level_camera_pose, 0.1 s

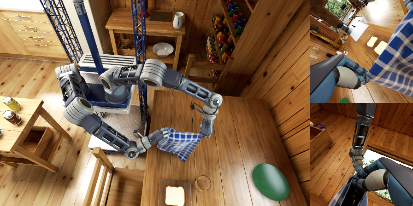R 87 791 395, 79 37 50, 45 -89 -5, 0, tips 14 33 105, 18 43 106, 3 41 107, -11 38 102. L 275 809 378, 0 100 0, 9 0 100, 0, tips 12 -36 104, 18 -44 106, 4 -34 103, -10 -38 102. Camera 1116, 2 81 59, 100 -2 0
R522698349579537550545411495000t500500500i500500500m500500500r500500500 L569702344500600500509500600000t500500500i500500500m500500500r500500500

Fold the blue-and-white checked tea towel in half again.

R523691339578538550546411496000t506543471i497472484m502485491r500501500 L570696335500600500509500600000t507462473i497527484m501507495
